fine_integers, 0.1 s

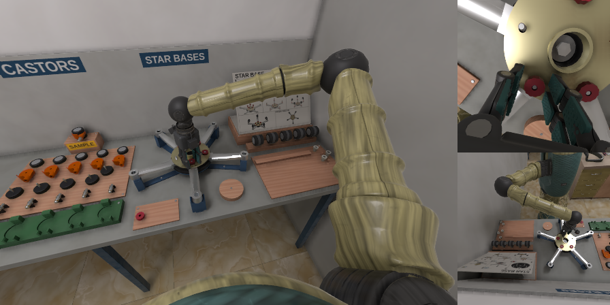R 694 -116 93, 0 0 -100, 28 -96 0, 40. Base. Head -24 42. Camera 127 -35 624, 68 -30 -66, -40 -91 0
69402,-11630,9318,31065,4497,-65,4018,0,0,0,-4169,7251

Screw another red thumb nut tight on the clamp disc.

69463,-11580,9288,31065,4515,-77,1718,-3,0,-3,-4147,7251
